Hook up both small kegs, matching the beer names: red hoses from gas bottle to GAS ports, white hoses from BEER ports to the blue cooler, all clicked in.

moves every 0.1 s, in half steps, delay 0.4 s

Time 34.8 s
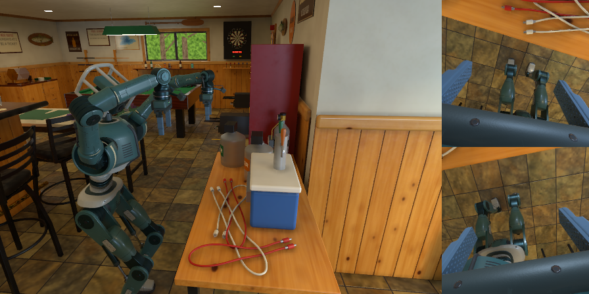C521 R446583523500600500494500400110e391551477 L486592617501600500495500400110e423556654

hold
R500496500 L500496500
R500484500e500484500 L500484500e500484500
R500468500e500466500 L500468500e500466500
R500454500e500456500 L500454500e500456500
R500446500e501454504 L500446500e501456496
R500450500e501456502 L500450500e499456498
R500456500e500458500 L500456500e500456500
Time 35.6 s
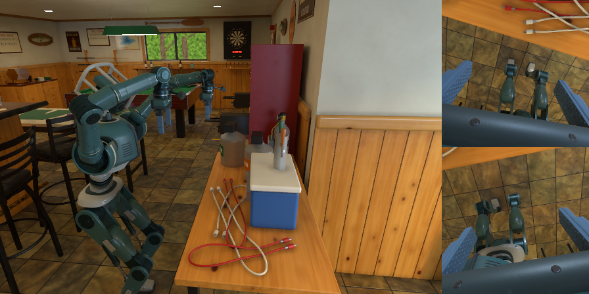C521 R447581523500600500495500400110e391550477 L486590617501600500495500400110e423555654

R500458500e500458500 L500458500e500458500
R500458500e500458500 L500458500e500458500
R500458500e500458500 L500458500e500458500
R500460500e499458498 L500460500e500458500
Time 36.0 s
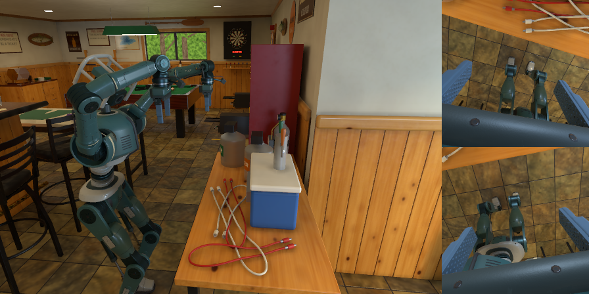C521 R446570523500600500494500400110e391540478 L486579617501600500495500400110e423545654

R500466500e499460498 L500466500e501458504
R500478500e498466494 L500478500e500466506
hold
hold
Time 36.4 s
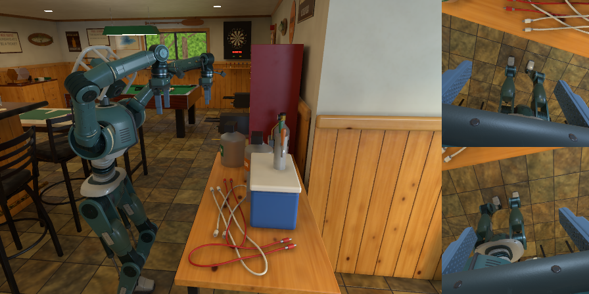C521 R446561523500600500494500400110e391531478 L486570617501600500495500400110e423536654

hold
hold
hold
E506501
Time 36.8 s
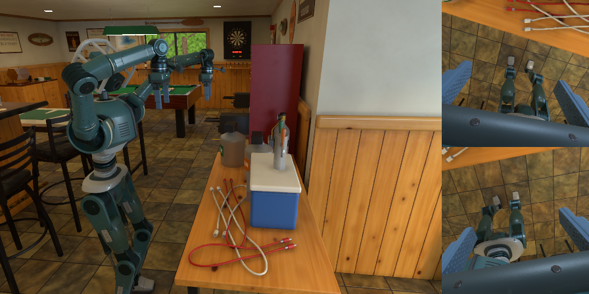C521 R446557523500600500495500400110e391525477 L486567617501600500495500400110e423529655

E526503
E554506
E574508
E574508
E551505
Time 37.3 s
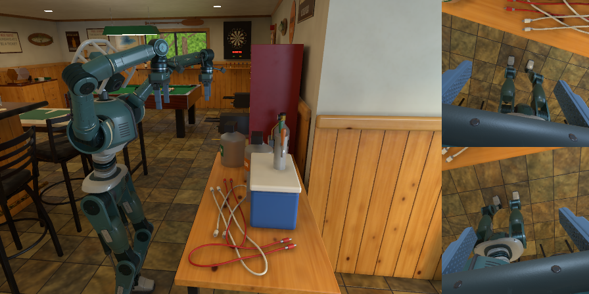C521 R446557523500600500495500400110e391525477 L486567617501600500495500400110e423530655

hold
hold
hold
hold
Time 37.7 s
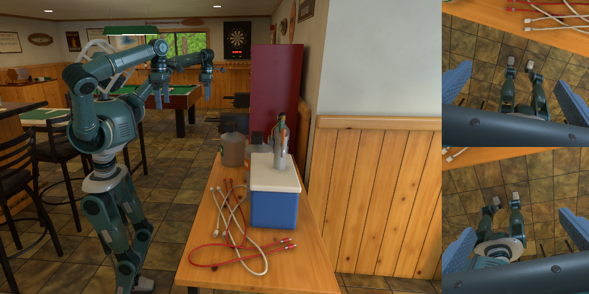C521 R446557523500600500495500400110e391525477 L486567617501600500495500400110e423530655

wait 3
L500500498
L500502494496496500500
L503506486492494499500
L505512480490490499500
L506514472486486499500
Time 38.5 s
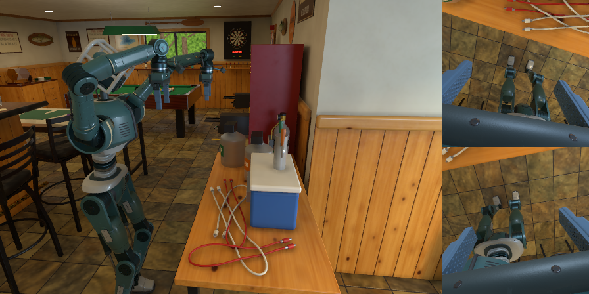C521 R446557523500600500495500400110e391525477 L486567617501600500495500400110e423530655

L505516464482482499500
L505518458478478500500
L505518452476474504500
L506518444471470506500
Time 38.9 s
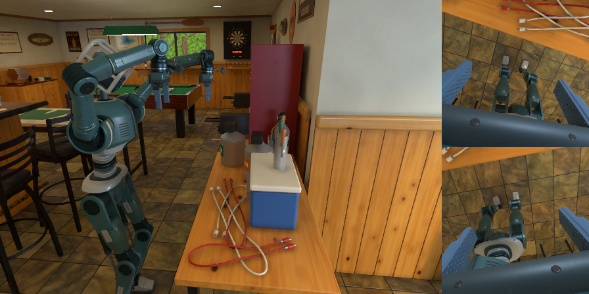C521 R446557523500600500495500400110e391525477 L486567615501600496498496400110e424530655

L505516436467464508500
L503512434463460511500e503510512
L501508430459456517500
L501504428456452523500
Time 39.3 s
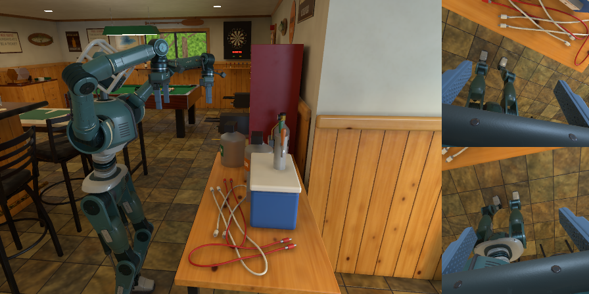C521 R446557523500600500495500400110e391525477 L488571605502598480515480403110e425532657

L501500426456448529500
L501492426453446535500
L501486428451444543500
L503480434448442550500
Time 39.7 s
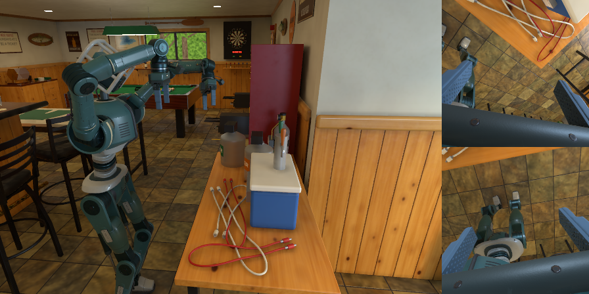C521 R446557523500600500494500400110e391525477 L488574591503590456544460420110e427535659

L506476440446440558500
L510472449445440564500e508528525
L515472457445440572500e508530525
L520472467444440578500e508528523
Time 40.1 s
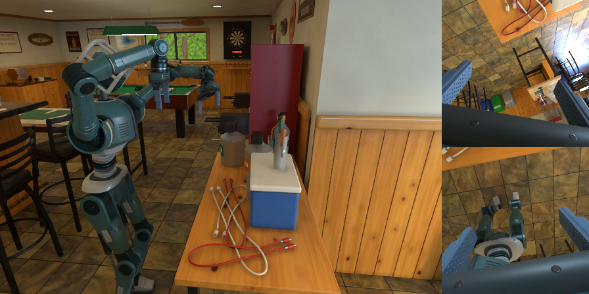C521 R446557523500600500495500400110e391525477 L488573576505571430580455459110e428539662

L526476480444442584500e506526523
L529480490441444588500e504528522
L534486502441444592500e504530522
L537494513439446594500
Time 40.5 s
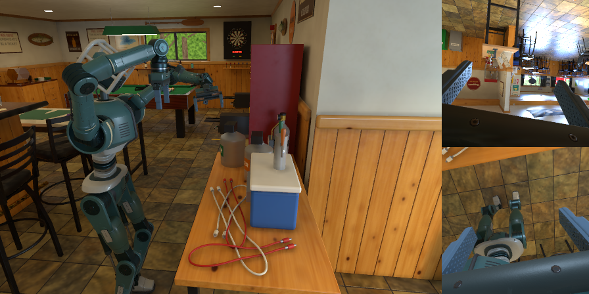C521 R446557523500600500495500400110e391525477 L491567564513543411599494512110e430544666

L542504523437446596500
L544516535435444597500
L543528547435440596500e502532522
L538542557435440594500e500532522
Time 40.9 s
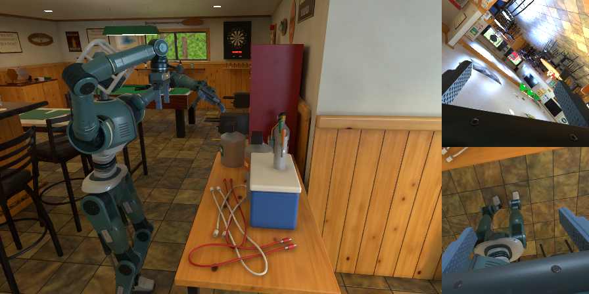C521 R446557523500600500494500400110e391525477 L496564562530521407576554536110e431549671

L531554564437440590500e501532520
L519568570442438586500e499530520
L505576571446438580500e497528520
L493582572450438575500e497528518
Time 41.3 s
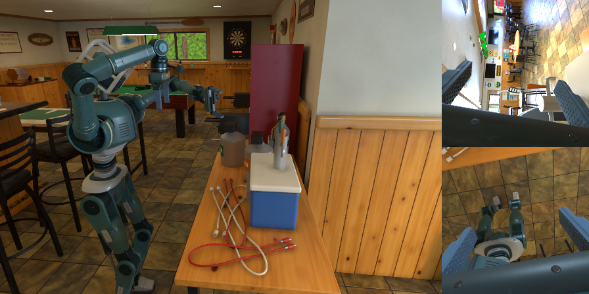C521 R446557523500600500495500400110e391525477 L504565568556510418505599515110e432556675

L481586571455438571500e497526516
L469586570459438565500
L457584567466440560500
L449578564474442554500
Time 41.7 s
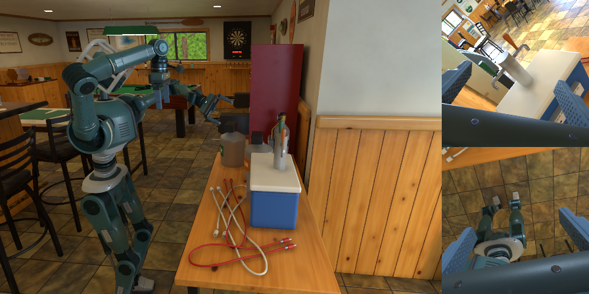C521 R446557523500600500494500400110e391525477 L510580583580526445446571455110e431562680

L443572560478444551500
L442562556483448543500e495520510
L440554552489452537500e497522508
L442544548494458534500e495516510
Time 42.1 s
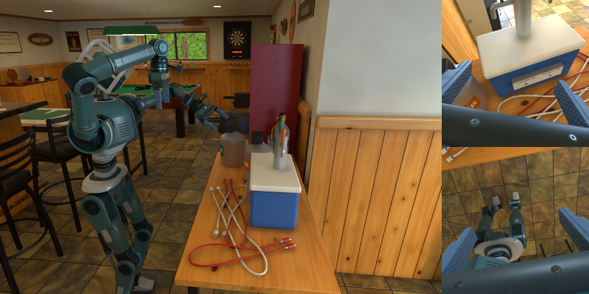C521 R446557523500600500495500400110e391525477 L503598598580552470452524416110e430568684

L447536542496462528500e495512510
L453528539498466524500e498510504
L457522533501472520500e498510504
L464518527501478516500
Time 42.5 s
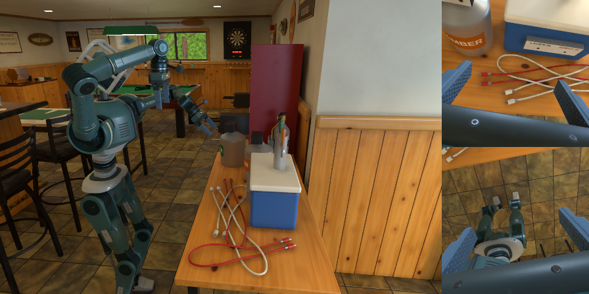C521 R446557523500600500494500400110e391525477 L493610609569571488480502402110e429572686

L472514522501482512500
L479508514501488508500
L487504509502492504500
L494502504
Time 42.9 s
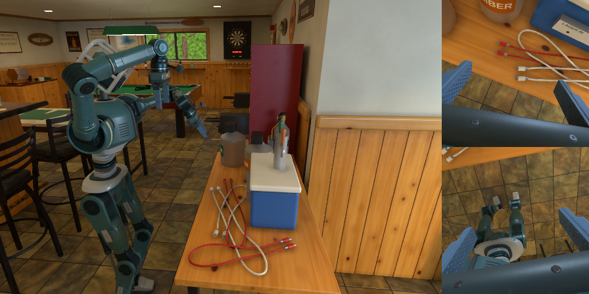C521 R446557523500600500494500400110e391525477 L481618618553585503509498400110e428574688

hold
L500500500
hold
hold
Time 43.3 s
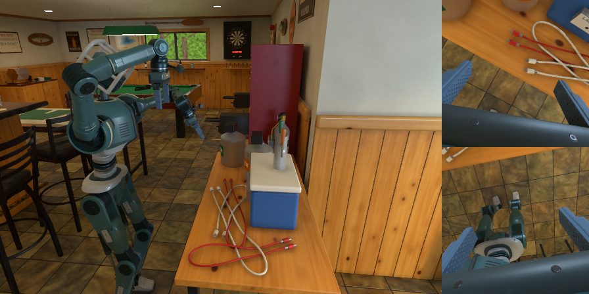C521 R446557523500600500495500400110e391525477 L476620622547588509519500402110e427575689

R500502502
R500504506504502500500
R501508516508504503500
R500512528514506505500
R501518542520510507500
R498520552525514510500
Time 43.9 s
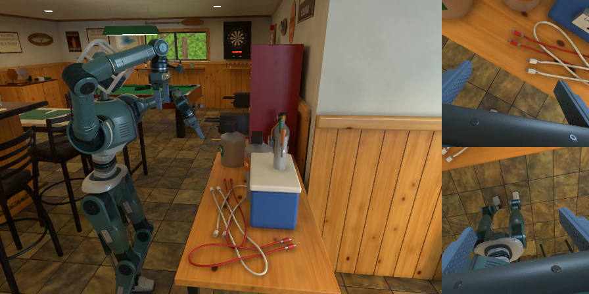C521 R446558523500600500494500400110e391525477 L475620622547588509520500402110e427575689

R495520562531518514500e525520488
R493518572537524519500e529526484
R490516581540528525500e531530484
R486508587544532533500e531532486
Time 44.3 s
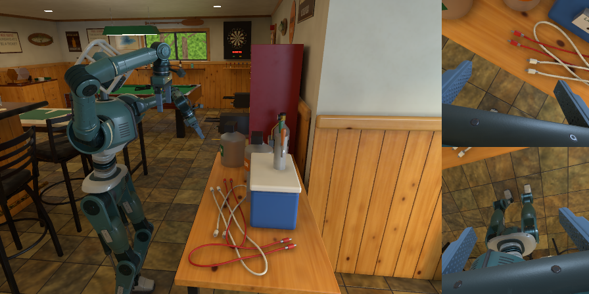C521 R447561530496599512488511401110e393526477 L475620622547588509520500402110e427575689

R483498591547536544500e531536484
R483486593548542552500e533540482
R483472589549546564500e534544480
R488458583549548576500e532550480
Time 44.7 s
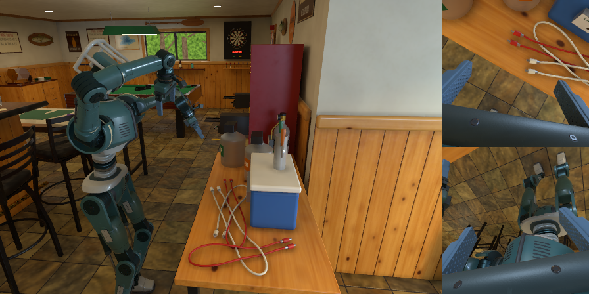C521 R445564544488593535471530409110e399531474 L476620622547588509520500402110e427575689

R497448572546548588500e532554480
R510438561543548599500e530558478
R525434546542548609500e526560478
R542436529539544619500e522564478
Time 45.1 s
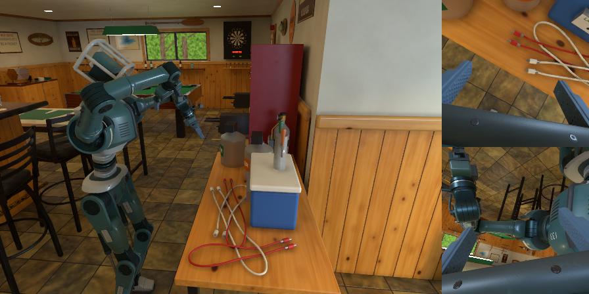C521 R441561565472562573428537441110e406539471 L476620622547588509520500402110e427574689

R561446514537540629500e518564479
R580462504534536637500e513562481
R593484495530534639500e509558483
R597510487528532636500e505550484
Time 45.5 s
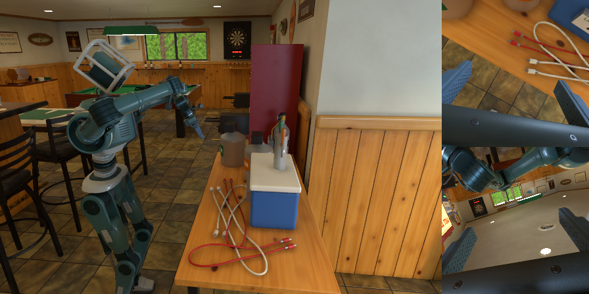C521 R443550576473521594404494473110e412550467 L476620622547588509520500402110e427574689

R595536485525532630500e503540488
R587562484519532624500e503534492
R575580483516532615500
R562592480512534607500
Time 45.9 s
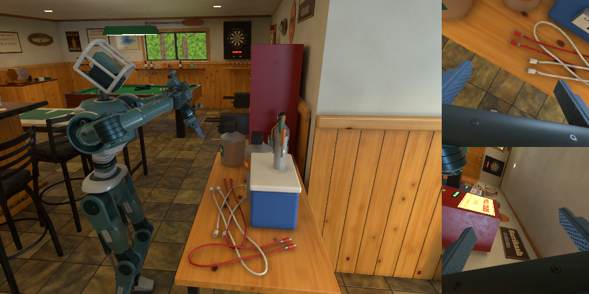C521 R462542577507479598454412485110e415562463 L475620622547588509520500402110e427575689

R546602477509534599500e500510498
R532608474505536593500e500502500
R520610469504540587500e502502502
R506610466500540580500
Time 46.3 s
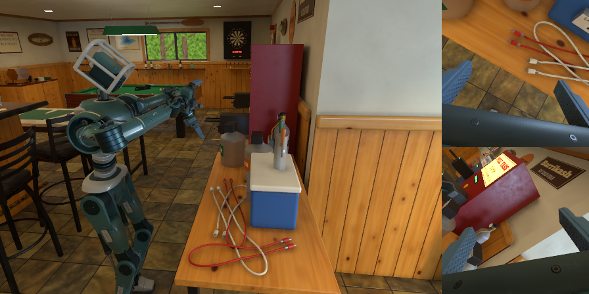C521 R479556574546489588534410472110e415570461 L475620622547588509520500402110e427575689

R493606461499542574500
R483602457497542568500
R473596454495542562500
R467588453494540558500
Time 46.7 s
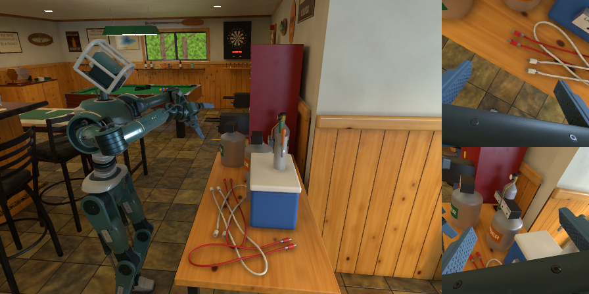C521 R485579568564523573572450452110e415572461 L475620622547588509520500402110e427575689

R463576453492540552500
R461566455491538543500
R461558457491534537500e502506500
R461548459490530533500e502508498
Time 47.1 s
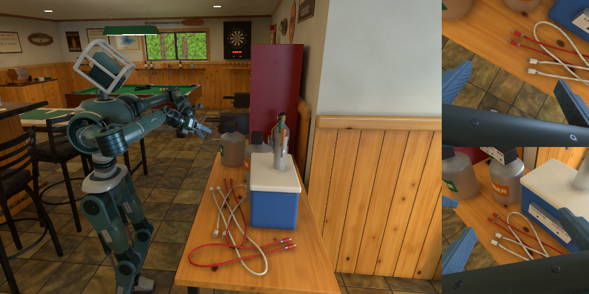C521 R480600559564556552570484430110e416573461 L475620622547588509520500402110e427575689

R465540463490526527500e502504500
R468532468490522521500e502502502
R474524474491520517500
R480516478493516514500
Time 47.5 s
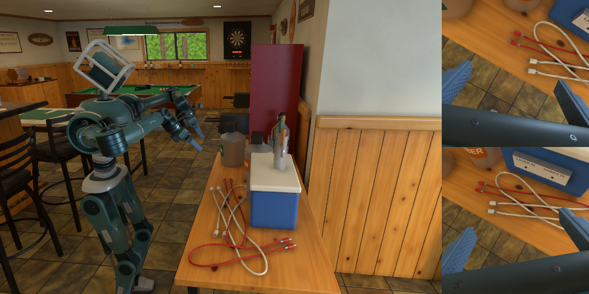C521 R472613549555577532552499414110e416573461 L475620622547588509520500402110e427575689

R485512487495510510500
R493506491
R496502496
hold
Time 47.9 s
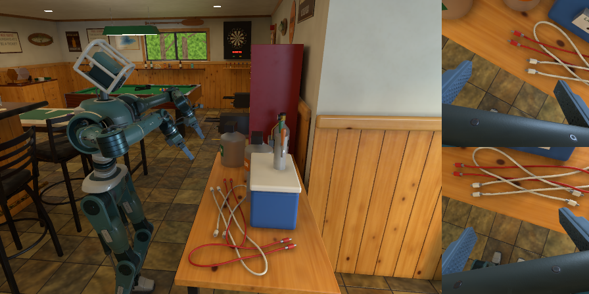C521 R465619543547586519537500407110e416574461 L475620622547588509520500402110e427575689

hold
hold
B501499500
B502496500
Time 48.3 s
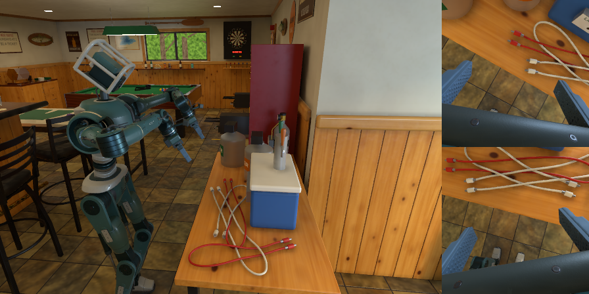C521 R464620541544588516534500406110e416574461 L475620622547588509520500402110e427575689

B505492499
B507488498
B510485498
B512481498
B515477498
B517473497
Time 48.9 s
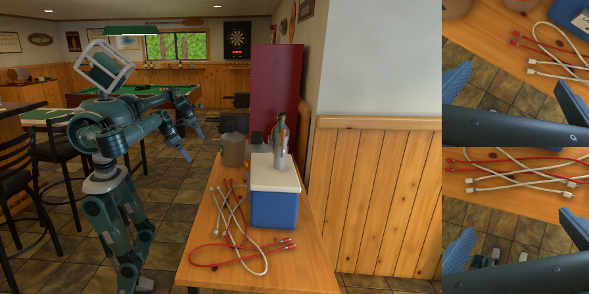C521 R464620540544588516534500406110e417574459 L476620621547588509520500402110e428575687

B519470496
B520468496
B521466496
B522464496
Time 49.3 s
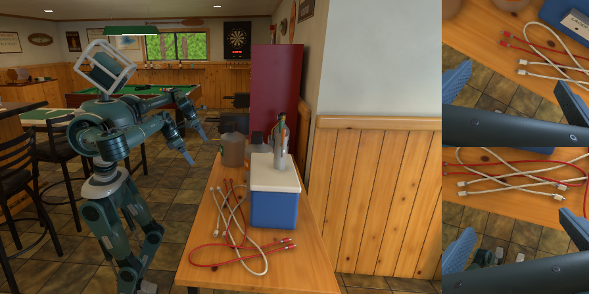C521 R469620531545588516534500406110e420574451 L481620612547588509519500402110e433575679

B524463496
B525462496
B525461495
B524460495
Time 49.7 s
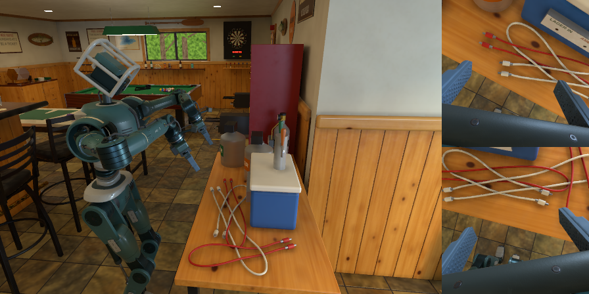C521 R476620516545588515532500405110e427574436 L489620597547588508518500402110e442575664

R500500500 B524460495
B524461496
B524463496
B523465496
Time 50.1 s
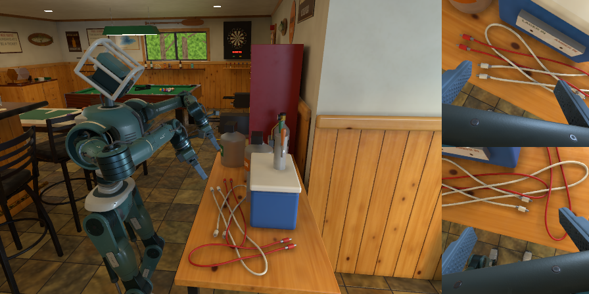C521 R485620498545588515531500405110e434574419 L499620578547588508517500401110e453575646

B521466496
B520468496
B518471496
B516475497
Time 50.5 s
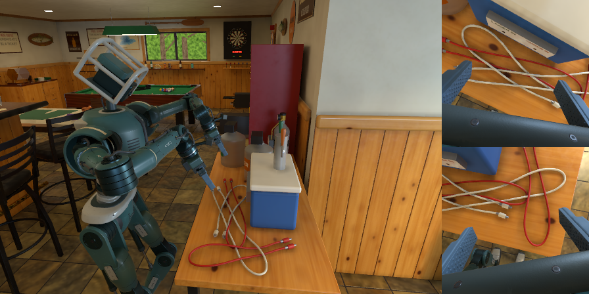C521 R493620479545588514530500405110e442574401 L508620559547588507515500401110e463575628

B514478498
B512481498
B510485498
B507489498
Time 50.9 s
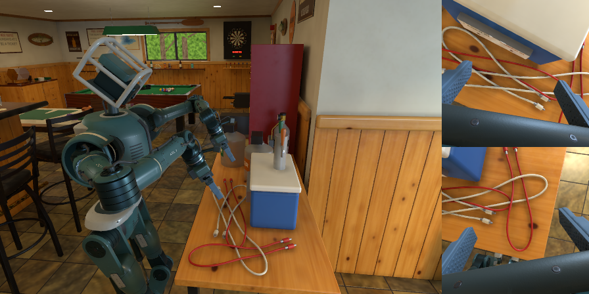C521 R500620463545588514529500404110e447574386 L516620543548588507514500401110e472575612

B504493499
hold
hold
hold
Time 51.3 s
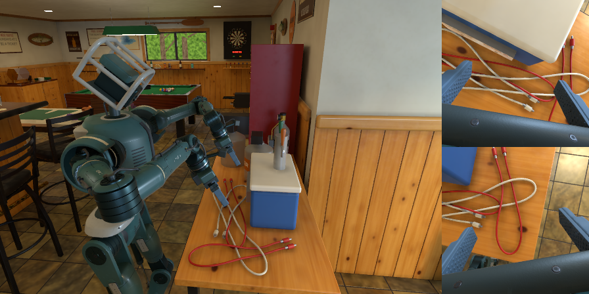C521 R504621454545588514528500404110e451574377 L521620533548588506514500401110e477575603

hold
hold
R540512516498496504460 L518490498500496500460
R580524533498490510460 L536480498500490498460
